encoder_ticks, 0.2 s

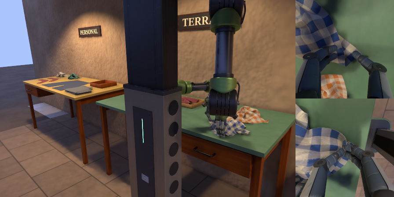R joints -30 -25 109 -20 -48 -148, 335 -104 819, 1 0 -100, -99 -13 -1, 0, tips 0 -9 147, 12 6 148, -12 6 148. L joints -28 10 77 -27 -94 -76, 479 34 822, -5 -20 -98, 23 95 -20, 37, tips 0 28 145, 12 -26 147, -12 -26 147. Torso joints 730. Base. Camera -762 -663 1355, 66 70 -26, 72 -69 -4
1701,1765,3286,1820,1506,360,0,0,-9,147,12,6,148,-12,6,148,1728,2166,2922,1736,976,1186,37,0,28,145,12,-26,147,-12,-26,147,730,0,0,2048

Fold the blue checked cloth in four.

1702,1766,3281,1820,1509,361,0,0,10,138,12,-6,142,-12,-6,142,1728,2166,2921,1738,977,1186,38,0,29,146,12,-26,147,-12,-26,147,730,0,0,2048
